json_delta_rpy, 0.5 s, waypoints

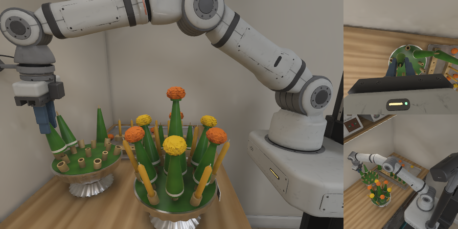R 771 138 1010, 8 -11 -99, 18 -98 13, 21. Base. Camera 441 547 1156, 3 -96 -26, -100 -4 0

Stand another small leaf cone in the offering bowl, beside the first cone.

{"arm": {"position": {"x": 0.0, "y": 0.0, "z": -10.0}, "rotation": {"roll": -1.0, "pitch": 0.5, "yaw": 0.0}, "grip": 0.19}, "base": {"forward": 0.7, "left": 0.0, "turn_left": 0.0}}
